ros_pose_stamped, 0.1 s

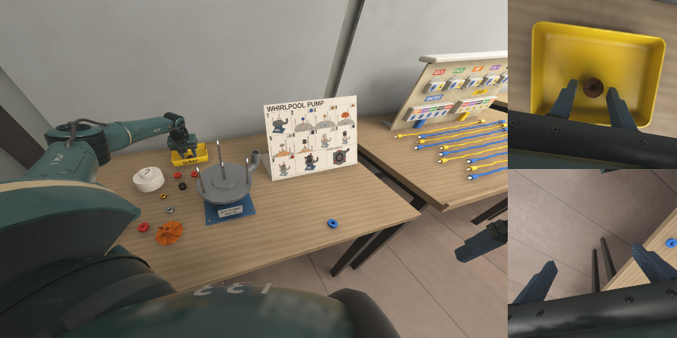R 383 -279 206, 0 0 -100, 0 100 0, 110. L 522 617 27, 24 20 -95, 63 -78 -1, 44. Base. Head 29 41. Camera 103 40 506, 66 36 -66, 48 -88 0
right_pose: {position: {x: 0.3829, y: -0.2787, z: 0.2055}, orientation: {x: 0.000, y: -1.000, z: 0.000, w: 0.000}}
right_gripper: {position: 0.1100}
left_pose: {position: {x: 0.5218, y: 0.6172, z: 0.0273}, orientation: {x: -0.932, y: -0.328, z: -0.147, w: 0.055}}
left_gripper: {position: 0.0437}
base: {forward: 0.0000, left: 0.0000, turn_left: 0.000}
head: {pan: 0.498, tilt: 0.720}

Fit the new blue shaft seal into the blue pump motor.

right_pose: {position: {x: 0.3827, y: -0.2789, z: 0.2055}, orientation: {x: 0.000, y: -1.000, z: 0.000, w: 0.000}}
left_pose: {position: {x: 0.5222, y: 0.6171, z: 0.0629}, orientation: {x: -0.932, y: -0.327, z: -0.148, w: 0.056}}
base: {forward: -0.0001, left: 0.0000, turn_left: 0.000}
